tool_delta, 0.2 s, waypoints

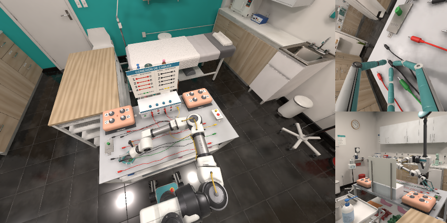R -356 947 159, -73 64 -22, 62 77 18, 19, tips 0 -22 199, 11 6 200, -11 6 199. Base. Camera 968, 0 84 55, 100 0 0

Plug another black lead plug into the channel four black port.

R500504506500500500500t500500500i500500500m500500500 B500500500
